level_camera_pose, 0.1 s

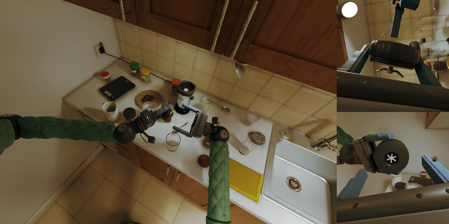R 85 572 409, -92 -28 29, 36 -24 90, 110. L 21 553 428, 81 -4 59, -18 93 31, 87. Base. Camera 832, 4 80 60, 100 -5 0
R521643352408472529536476590110 L505638357581496559482593531087 B500500500

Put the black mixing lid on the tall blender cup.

R520643352 L505638357581496559482593531077
